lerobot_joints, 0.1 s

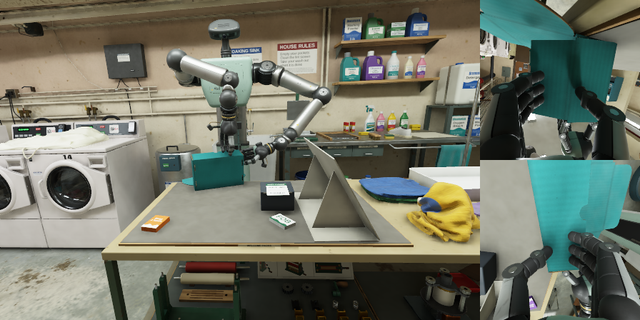R joints 98 -3 -116 77 -71 24 -30, 490 34 1002, -18 -6 -98, -93 -32 19, 25, tips 0 -21 144, 23 22 146, 0 22 146, -23 21 147. L joints 42 62 -106 110 18 16 -41, 395 83 927, 36 -89 -29, 91 41 -11, 50, tips 0 34 145, 23 -33 147, 0 -33 147, -23 -34 146. Torso joints 860. Base. Camera 1567 146 1222, -97 -6 -24, -5 100 -4
{"right_j1.pos": 98.3, "right_j2.pos": -3.2, "right_j3.pos": -116.1, "right_j4.pos": 76.6, "right_j5.pos": -70.9, "right_j6.pos": 23.5, "right_j7.pos": -29.8, "right_grip.pos": 20, "right_thumb_x.pos": 0.0, "right_thumb_y.pos": -21.3, "right_thumb_z.pos": 144.2, "right_index_x.pos": 23.0, "right_index_y.pos": 21.6, "right_index_z.pos": 146.5, "right_middle_x.pos": 0.0, "right_middle_y.pos": 21.7, "right_middle_z.pos": 146.1, "right_ring_x.pos": -23.0, "right_ring_y.pos": 21.3, "right_ring_z.pos": 146.7, "left_j1.pos": 42.3, "left_j2.pos": 62.2, "left_j3.pos": -106.2, "left_j4.pos": 110.4, "left_j5.pos": 18.3, "left_j6.pos": 15.6, "left_j7.pos": -41.4, "left_grip.pos": 39, "left_thumb_x.pos": 0.0, "left_thumb_y.pos": 34.3, "left_thumb_z.pos": 144.8, "left_index_x.pos": 23.0, "left_index_y.pos": -33.1, "left_index_z.pos": 146.9, "left_middle_x.pos": 0.0, "left_middle_y.pos": -32.9, "left_middle_z.pos": 146.6, "left_ring_x.pos": -23.0, "left_ring_y.pos": -33.5, "left_ring_z.pos": 146.3, "t1.pos": 860.4, "forward.pos": 0.0, "left.pos": 0.0, "turn_left.pos": 0.0}

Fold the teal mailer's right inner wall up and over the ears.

{"right_j1.pos": 97.4, "right_j2.pos": -3.8, "right_j3.pos": -116.9, "right_j4.pos": 75.4, "right_j5.pos": -70.8, "right_j6.pos": 24.2, "right_j7.pos": -30.7, "right_grip.pos": 32, "right_thumb_x.pos": 0.0, "right_thumb_y.pos": -35.7, "right_thumb_z.pos": 147.9, "right_index_x.pos": 23.0, "right_index_y.pos": 21.7, "right_index_z.pos": 145.9, "right_middle_x.pos": 0.0, "right_middle_y.pos": 21.8, "right_middle_z.pos": 146.1, "right_ring_x.pos": -23.0, "right_ring_y.pos": 21.5, "right_ring_z.pos": 147.2, "left_j1.pos": 33.2, "left_j2.pos": 59.2, "left_j3.pos": -104.1, "left_j4.pos": 115.9, "left_j5.pos": 31.8, "left_j6.pos": -1.4, "left_j7.pos": -45.0, "left_grip.pos": 40, "left_thumb_x.pos": 0.0, "left_thumb_y.pos": 34.7, "left_thumb_z.pos": 145.0, "left_index_x.pos": 23.0, "left_index_y.pos": -33.3, "left_index_z.pos": 146.9, "left_middle_x.pos": 0.0, "left_middle_y.pos": -33.3, "left_middle_z.pos": 146.6, "left_ring_x.pos": -23.0, "left_ring_y.pos": -33.9, "left_ring_z.pos": 146.4, "t1.pos": 859.4, "forward.pos": -0.1, "left.pos": -0.1, "turn_left.pos": 0.0}
